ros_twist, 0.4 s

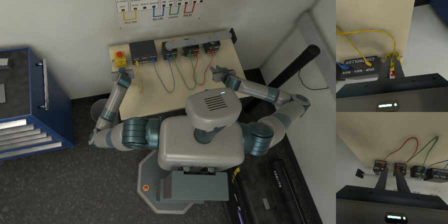R 620 -195 147, 74 19 -64, -25 97 0, 28. L 620 392 60, 69 17 -70, -24 97 0, 13. Base. Camera -160 185 1395, 35 -7 -93, 2 -100 8

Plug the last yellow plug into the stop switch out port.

right_twist: {linear: {x: 0.000, y: 0.000, z: 0.000}, angular: {x: 0.00, y: 0.00, z: 0.00}}
right_gripper: {position: 0.028}
left_twist: {linear: {x: 0.006, y: 0.002, z: -0.001}, angular: {x: 0.00, y: 0.00, z: 0.00}}
left_gripper: {position: 0.000}
cmd_vel: {linear: {x: 0.000, y: 0.000}, angular: {z: 0.000}}
